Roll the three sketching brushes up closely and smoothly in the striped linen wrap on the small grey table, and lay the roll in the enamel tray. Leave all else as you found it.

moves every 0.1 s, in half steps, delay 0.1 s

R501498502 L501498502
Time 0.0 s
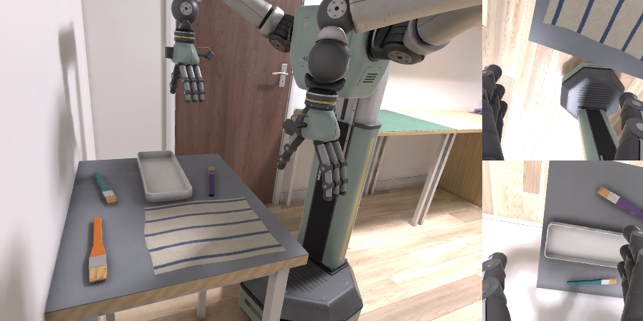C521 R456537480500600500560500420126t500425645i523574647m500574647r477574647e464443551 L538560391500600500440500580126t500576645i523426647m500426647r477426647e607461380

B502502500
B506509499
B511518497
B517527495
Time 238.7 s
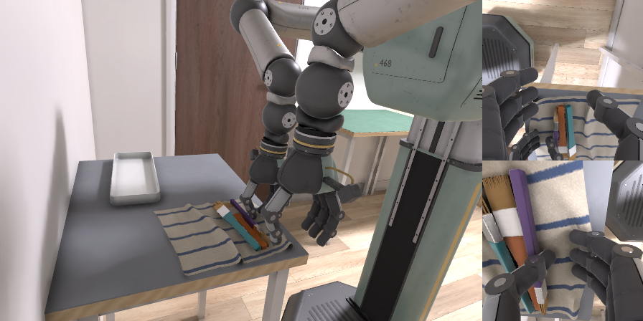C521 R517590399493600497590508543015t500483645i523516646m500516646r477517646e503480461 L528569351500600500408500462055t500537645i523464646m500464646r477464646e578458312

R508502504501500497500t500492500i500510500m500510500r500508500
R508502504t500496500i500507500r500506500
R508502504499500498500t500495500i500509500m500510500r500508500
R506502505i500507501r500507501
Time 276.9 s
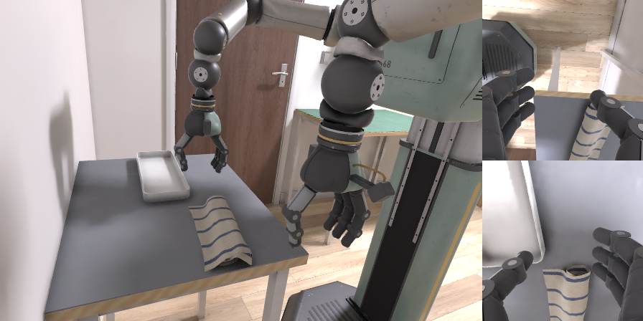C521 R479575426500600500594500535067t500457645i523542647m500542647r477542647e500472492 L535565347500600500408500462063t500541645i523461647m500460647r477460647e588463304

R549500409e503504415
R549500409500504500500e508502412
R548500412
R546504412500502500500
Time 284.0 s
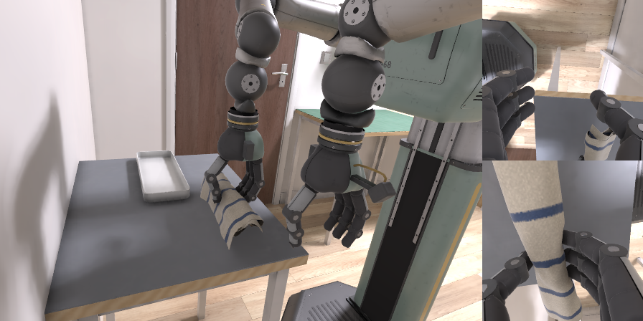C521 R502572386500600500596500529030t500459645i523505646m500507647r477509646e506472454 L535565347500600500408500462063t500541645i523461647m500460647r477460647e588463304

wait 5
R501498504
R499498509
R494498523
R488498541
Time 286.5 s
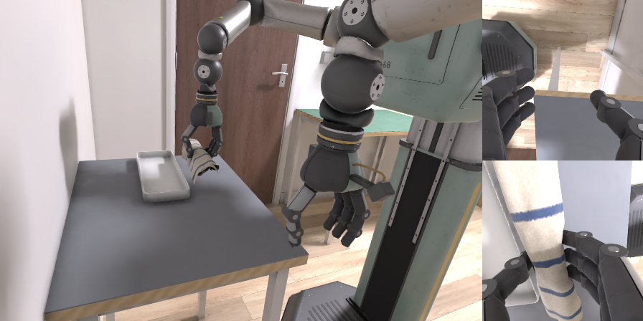C521 R476575455500600500596500528030t500459645i523505646m500507647r477509646e504470514 L535565347500600500408500462063t500541645i523461647m500460647r477460647e588464304

R495500516
hold
hold
hold
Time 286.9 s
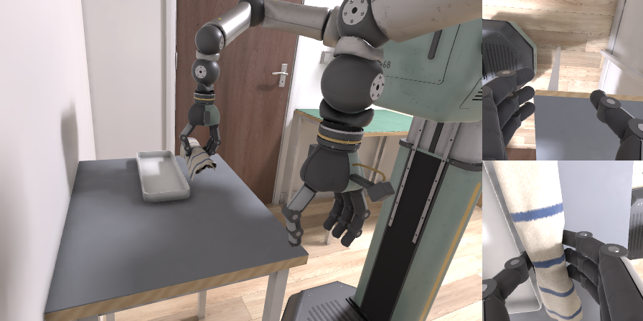C521 R475576458500600500596500528030t500459645i523505646m500507647r477509646e505471517 L535565347500600500408500462063t500541645i523461647m500460647r477460647e588464304

hold
hold
R504496499
hold
hold
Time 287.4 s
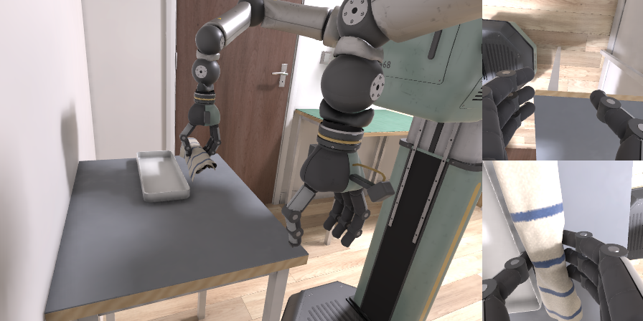C521 R475575458500600500596500528030t500459645i523505646m500507647r477509646e505471516 L535565347500600500408500462063t500541645i523461647m500460647r477460647e588464304

R502498499
hold
R497500499
R490506495
R480512489
R471514486
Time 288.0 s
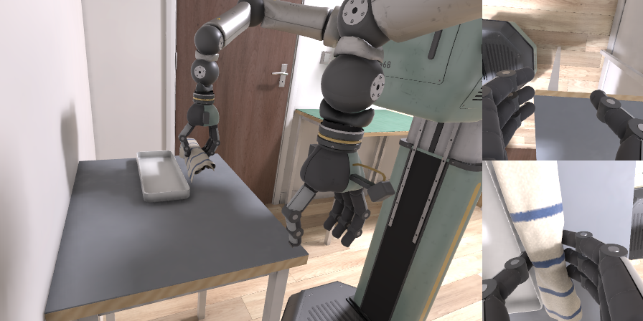C521 R474576457500600500596500528030t500459645i523505646m500507647r477509646e504471515 L535565347500600500408500462063t500541645i523461647m500460647r477460647e588464304

R466514483
R464508484
R464504484
R464502484
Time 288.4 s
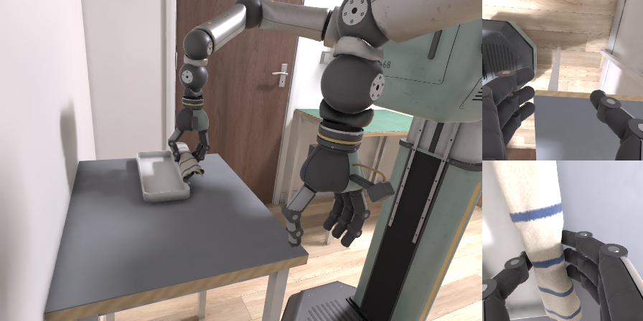C521 R466579454500600500596500528030t500459645i523505646m500507647r477509646e502473509 L535565347500600500408500462063t500541645i523461647m500460647r477460647e588464304

R463502482
R463506482
R466512483
R469520487
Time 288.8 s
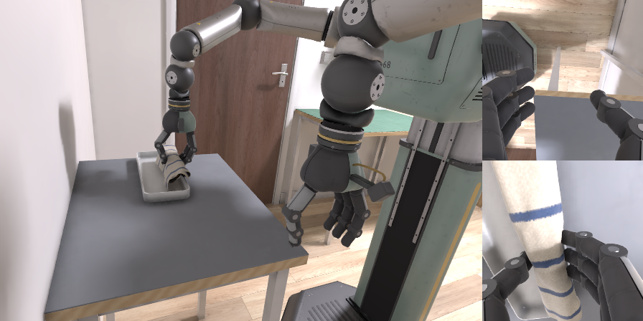C521 R458581450500600500596500529030t500459645i523505646m500507647r477509646e500475501 L535565347500600500408500462063t500541645i523461647m500460647r477460647e588464304

R471524488
R476524491
R481518491
R487514493
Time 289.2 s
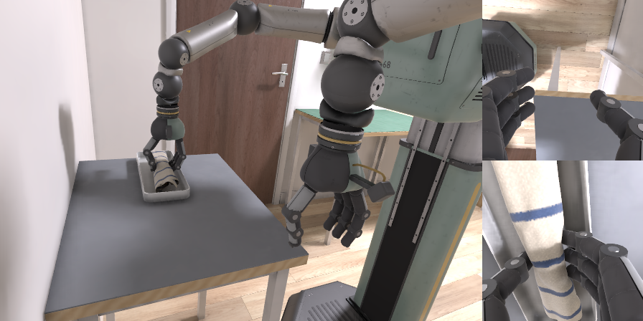C521 R451586447500600500596500529030t500459645i523505646m500507647r477509646e499479493 L535565347500600500408500462063t500541645i523461647m500460647r477460647e588464304

R490508495
hold
hold
hold
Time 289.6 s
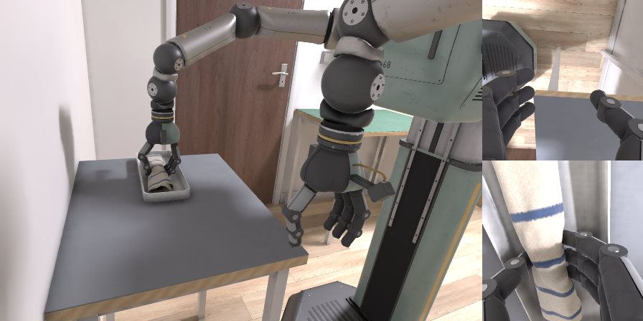C521 R448588446500600500596500529030t500459645i523505646m500507647r477509646e499481489 L535565347500600500408500462063t500541645i523461647m500460647r477460647e588464304

R503500501
R503498501
R503496501
R500494500500502500500
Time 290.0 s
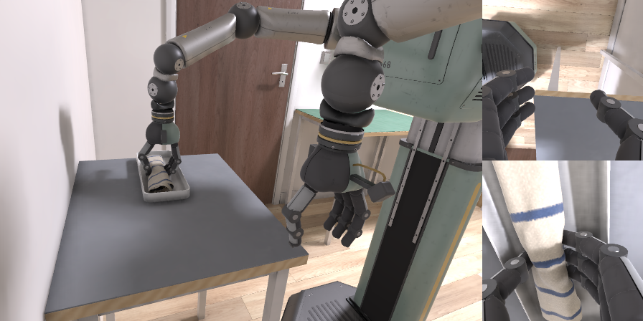C521 R448588446500600500596500528030t500459645i523505646m500507647r477509646e499481490 L535565347500600500408500462063t500541645i523461647m500460647r477460647e588464304

R500494500500506500500
R497496499500508500500
R497498499500508500500
R497500499500506500500
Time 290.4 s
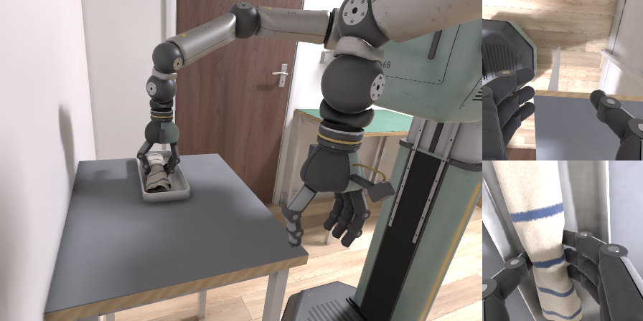C521 R448588446500600500597500524030t500459645i523505646m500507647r477509646e499481489 L535565347500600500408500462063t500541645i523461647m500460647r477460647e588464304

R500502500500504500500
R500502500500504500500
hold
R503498501
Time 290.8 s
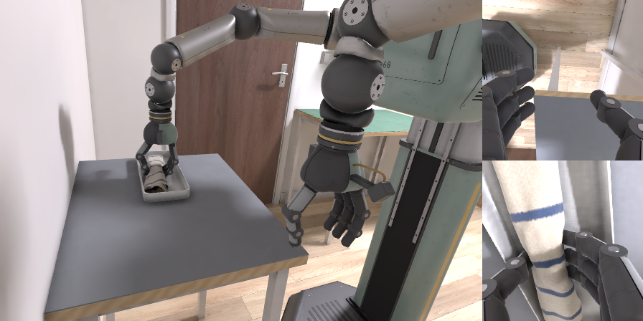C521 R447588445500600500598500521030t500459645i523505646m500507647r477509646e499482488 L535565347500600500408500462063t500541645i523461647m500460647r477460647e588464304

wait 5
R503500503
hold
hold
R501498502
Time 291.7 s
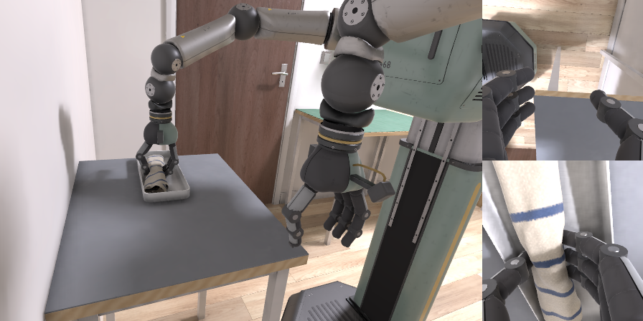C521 R447588446500600500598500521030t500459645i523505646m500507647r477509646e499482488 L535565347500600500408500462063t500541645i523461647m500460647r477460647e588464304

R500496500t500511498i500500499m500498498r500500499
Rt500508499i500513501m500512500r500511501
R500494500t500505500i500525501m500522500r500521501
Ri500521500m500520499r500522500
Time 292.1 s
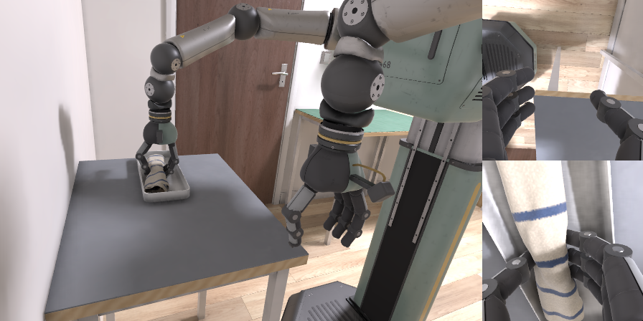C521 R447588446500600500598500521033t500463644i523512647m500514647r477515647e499482488 L535565347500600500408500462063t500541645i523461647m500460647r477460647e588464304

R502494499i500518499m500518499
Rm500510499
R503496501i500505500m500505500r500502500
hold
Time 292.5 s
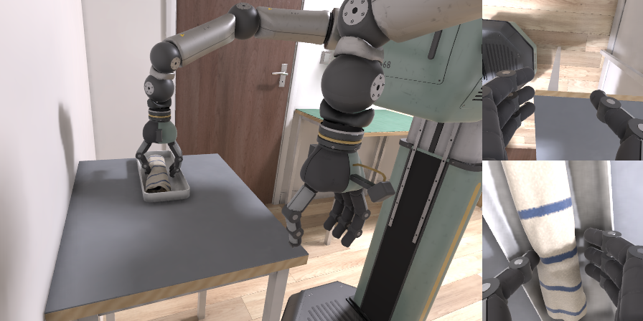C521 R447587445500600500598500521051t500465645i523533647m500533646r477534646e499482488 L535565347500600500408500462063t500541645i523461647m500460647r477460647e588464304

hold
R503478501t500498500i500502500m500502500r500502500
R503454503e501470502
R511430509t500495500i500505500m500505500r500505500
R522418518t500494500i500506500m500506500r500506500
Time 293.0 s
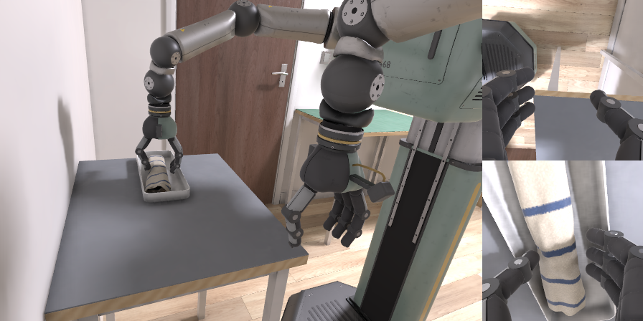C521 R447583446500600500598500521054t500464645i523535647m500535646r477535647e499479489 L535565347500600500408500462063t500541645i523461647m500460647r477460647e588463304

R538418534
R552428547
R558438551t500498500
R557444549
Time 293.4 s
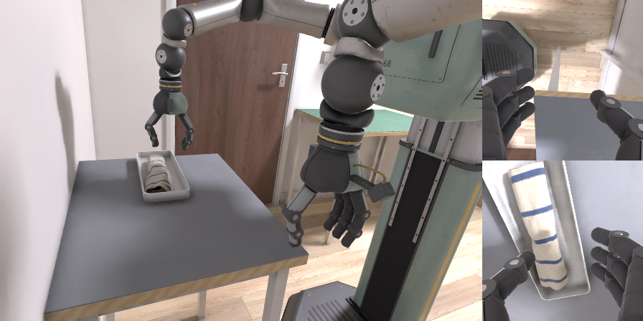C521 R454566452500600500598500521064t500459645i523540647m500540646r477540647e501468503 L535565347500600500408500462063t500541645i523461647m500460647r477460647e588463304

R546454540
R534468527
R519484513
hold
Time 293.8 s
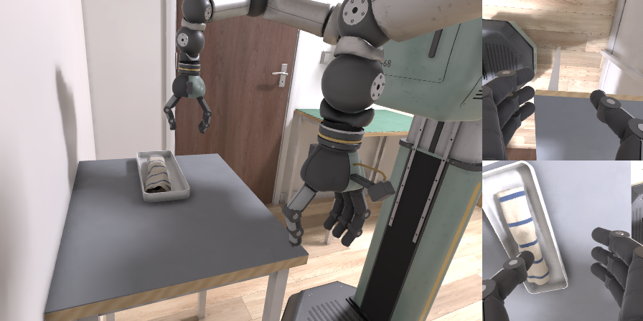C521 R464557461500600500598500521065t500458645i523541647m500541646r477540647e506463517 L535565347500600500408500462063t500541645i523461647m500460647r477460647e588463304

R502498499
hold
R501500497t500498500i500502500m500502500r500502500
R490508486500496500500t500495500i500505500m500505500r500505500e492498475
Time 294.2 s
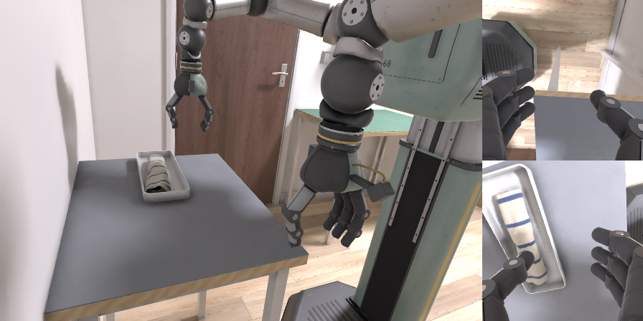C521 R464556461500600500598500521065t500458645i523541647m500541646r477540647e507463517 L535565347500600500408500462063t500541645i523461647m500460647r477460647e588463304

R477516474500494500500t500492500i500508500m500508500r500508500
R465526463500494500500t500489500i500510500m500510500r500510500
R460532452500494500500t500488500i500511500m500511500r500511500
R455534449501494502500t500489500i500510500m500510500r500510500
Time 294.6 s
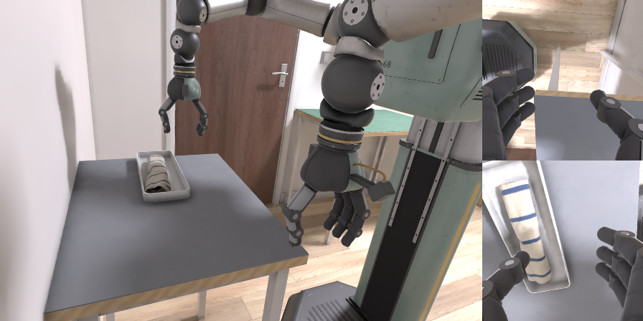C521 R460560456501600500597499524079t500451645i523548647m500548647r477548647e504464510 L535565347500600500408500462063t500541645i523461647m500460647r477460647e588463304

R455536449499494503500t500493500
R455536449498494501500
R456538451500494500500
R461548456501492502500
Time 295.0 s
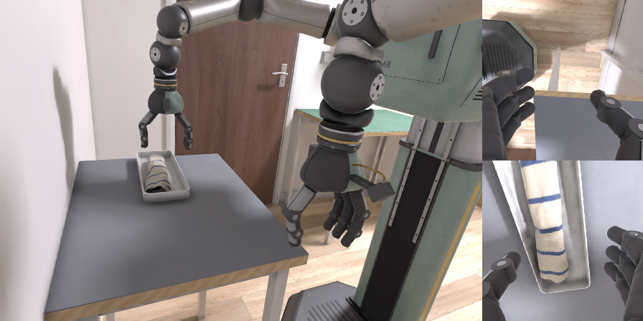C521 R449568445501600500596499529098t500442645i523557647m500558647r477557647e500470493 L535565347500600500408500462063t500541645i523461647m500460647r477460647e588463304

R470560465499492503500
R484564482499494503500
R496562495501494502500
R503550501500494500500
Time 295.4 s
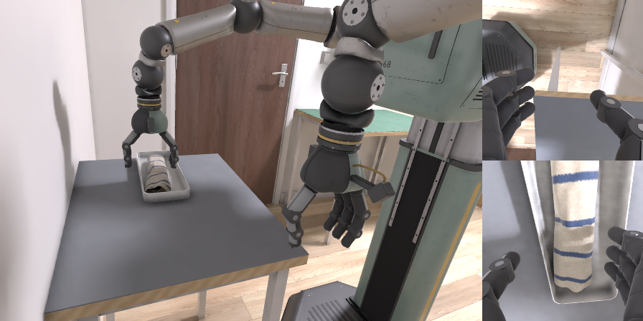C521 R442580437500600500594500534099t500441645i523558647m500558647r477558647e499479477 L535565347500600500408500462063t500541645i523461647m500460647r477460647e588463304

R501536502498494501500
R494518500
R488504495
R486498494
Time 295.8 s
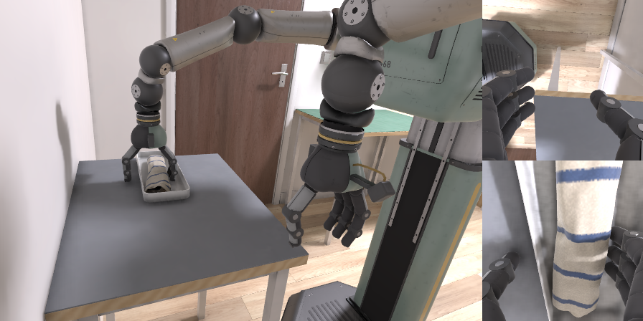C521 R441589437500600500593500538099t500441645i523558647m500558647r477558647e500486474 L535565347500600500408500462063t500541645i523461647m500460647r477460647e588463304

R485500492
R483500493
R484498495
R486500496
